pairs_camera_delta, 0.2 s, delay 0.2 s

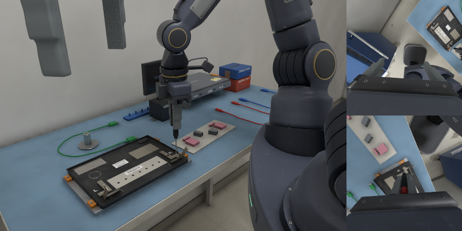R 6 20 718, 3 91 41, 33 38 -87, 15. L -80 -67 264, 3 91 40, 21 -40 89, 110. Base. Camera 435, -2 -91 -40

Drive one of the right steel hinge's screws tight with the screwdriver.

R: position x=+0 y=+1 z=+0 rotation rx=-1.4 ry=-50.5 rz=-22.4 grip=-15 | L: position x=+0 y=+0 z=+0 rotation rx=+0.0 ry=+0.0 rz=+0.1 | base forward=+0 left=+0 turn_left=+0.0
